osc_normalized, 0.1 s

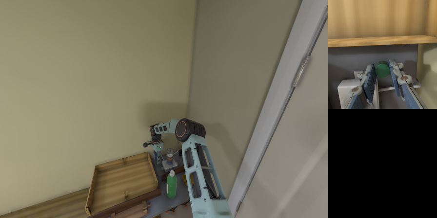R 649 74 49, 0 0 -100, 91 42 0, 27. Base. Camera 12 121 741, 91 -14 -38, -15 -99 0

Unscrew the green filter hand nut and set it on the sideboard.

[0.000, 0.001, -0.037, 0.000, 0.000, 0.000, 0.74, 0.000, 0.000, 0.000]
